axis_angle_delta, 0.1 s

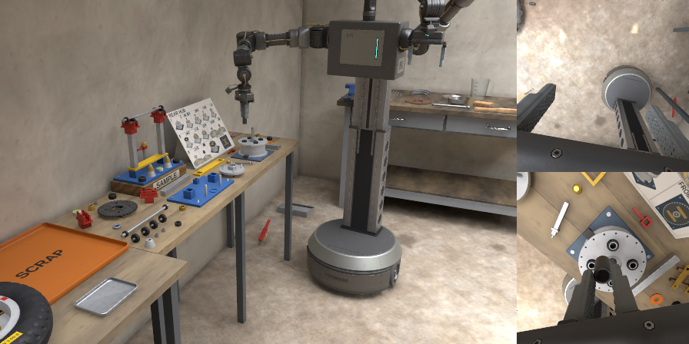R 453 -478 225, 0 0 -100, -43 -90 0, 20. L 447 374 542, 0 0 -100, 0 -100 0, 110. Base. Camera 2411 771 785, -80 -48 -35, -51 86 0

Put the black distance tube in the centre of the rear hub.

right position: 0.1 0.0 -0.1; rotation: -0.17 0.98 0.03 0.1; gripper: 0.0
left position: 0.2 0.0 -0.1; rotation: -0.10 0.99 0.13 0.1
base: -1.9 0.0 -0.1
